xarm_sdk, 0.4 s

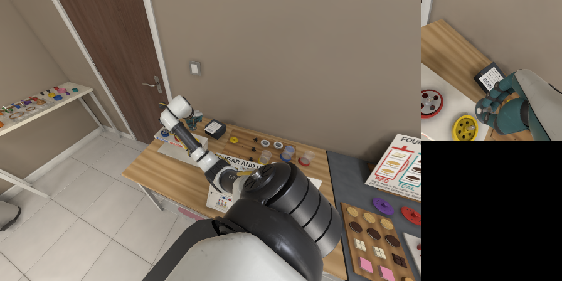R 502 -436 249, 0 -1 -100, 38 -92 1, 5, tips 14 36 124, 24 56 125, 7 57 126, -10 43 56, -22 42 51. Base. Head -49 47. Camera 44 -65 757, 45 -51 -73, -75 -66 0
arm.set_servo_cartesian([501.6, -436.1, 248.6, 179.6, 0.0, 22.6])
arm.set_gripper_position(48)
arm.move_thumb(14.5, 36.1, 124.5)
arm.move_index(23.6, 56.0, 124.9)
arm.move_middle(6.8, 57.2, 125.7)
arm.move_ring(-9.8, 42.9, 56.1)
arm.move_little(-21.8, 42.1, 51.0)
base.move(0.0, 0.0, 0.0)
head.move(-48.9, 46.8)

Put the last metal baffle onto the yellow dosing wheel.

arm.set_servo_cartesian([486.3, -418.4, 214.5, 179.9, -0.1, 19.2])
arm.set_gripper_position(0)
arm.move_thumb(13.6, 43.9, 122.3)
arm.move_index(23.2, 53.1, 123.9)
arm.move_middle(6.0, 52.2, 123.4)
arm.move_ring(-9.8, 42.9, 57.2)
arm.move_little(-21.7, 41.9, 52.1)
base.move(0.1, 0.0, 0.0)
